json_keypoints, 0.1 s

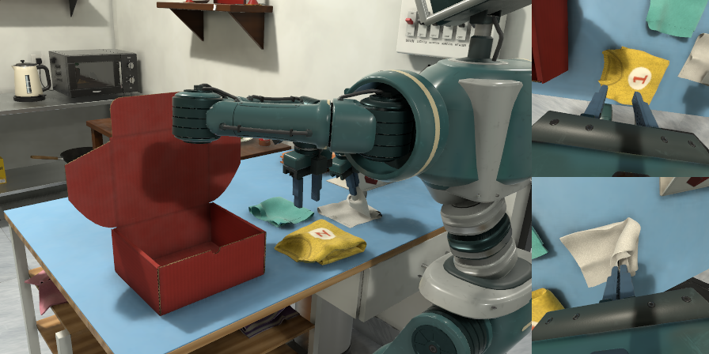R 407 -152 80, -2 -35 -94, 1 -94 35, 2. L 323 118 144, 4 -8 -100, 0 -100 8, 44. Base. Camera -428 869 570, 72 -60 -33, -63 -78 3
{"right": {"points": [409.7, -110.4, 192.5, 407.2, -141.8, 76.2, 407.5, -162.7, 84.0]}, "left": {"points": [318.5, 127.4, 263.7, 323.0, 85.7, 146.7, 323.0, 149.7, 141.5]}, "base": [0.0, 0.0, 0.000]}

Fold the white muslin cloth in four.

{"right": {"points": [409.4, -98.7, 175.3, 407.3, -131.4, 59.2, 407.6, -153.8, 68.0]}, "left": {"points": [318.6, 127.4, 263.6, 323.0, 85.7, 146.7, 323.1, 149.7, 141.5]}, "base": [-0.1, 0.0, 0.000]}
